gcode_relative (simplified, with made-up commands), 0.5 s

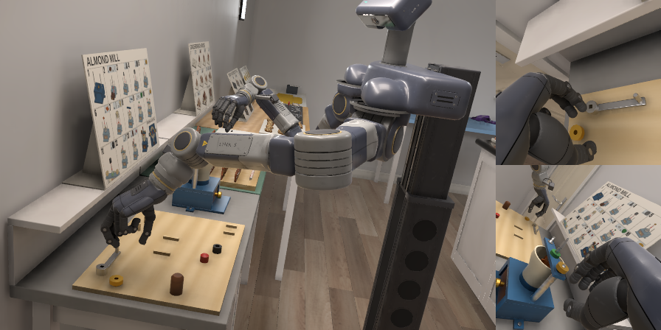R 471 -282 217, 22 48 -85, 31 79 53, 20, tips 15 30 124, 21 64 125, 4 64 125, -12 65 122, -28 67 109. L 561 358 89, 0 0 -100, -91 -42 0, 39, tips 15 -20 124, 24 -74 126, 6 -74 125, -10 -40 66, -22 -39 60. Base. Camera 272 1210 549, 7 -95 -29, -99 -11 13

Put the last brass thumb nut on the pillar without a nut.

T1 G91 G1 X0.2 Y0.3 Z0.0 A0.0 B0.0 C0.0 S19.7
T2 G91 G1 X4.6 Y49.1 Z-18.7 A-0.1 B0.0 C8.8 S38.8
